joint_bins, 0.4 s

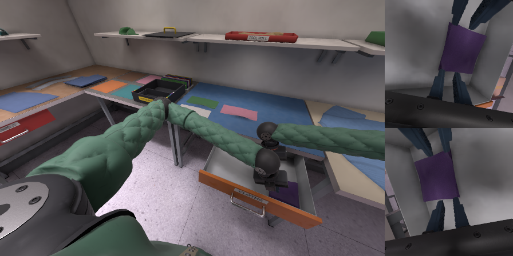R joints 92 39 -110 117 87 -100 -98, 610 -188 705, -18 -44 -88, 2 89 -45, 18. L joints 76 21 -97 126 56 -65 111, 507 -183 705, 14 -45 -88, -1 -89 45, 18. Torso joints 500. Base. Camera 140 33 1267, 69 31 -66, 41 -91 -1

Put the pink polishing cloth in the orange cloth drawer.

135 137 146 135 143 137 120 42 152 122 133 130 160 101 127 41 127 128 128 128
